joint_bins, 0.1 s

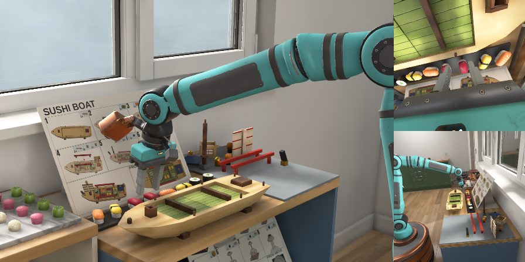R joints -22 8 104 -4 56 18, 710 251 78, 21 2 -98, -10 100 0, 41. Camera -448 1062 596, 74 -62 -25, -64 -77 2

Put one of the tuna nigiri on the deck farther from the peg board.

128 130 128 128 127 128 95
